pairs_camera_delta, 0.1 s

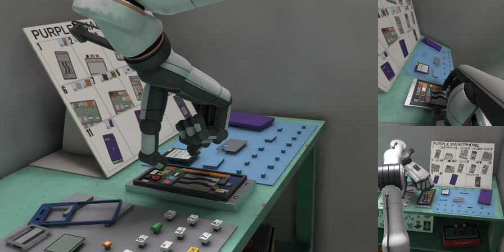R -16 56 738, -3 95 31, 73 -19 65, 30, tips 22 28 163, 24 98 157, 9 62 106, -14 57 94, -30 56 85. Base. Camera 1098, -5 -95 -30

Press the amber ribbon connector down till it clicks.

position x=+4 y=-2 z=+4 rotation rx=+1.0 ry=-1.6 rz=-0.2 grip=-9 thumb thumb_x=+1 thumb_y=+6 thumb_z=-8 index index_x=+1 index_y=-12 index_z=+0 middle middle_x=+0 middle_y=+0 middle_z=+0 ring ring_x=+0 ring_y=+0 ring_z=+0 little little_x=+0 little_y=+0 little_z=+0 | base forward=+0 left=+0 turn_left=+0.0
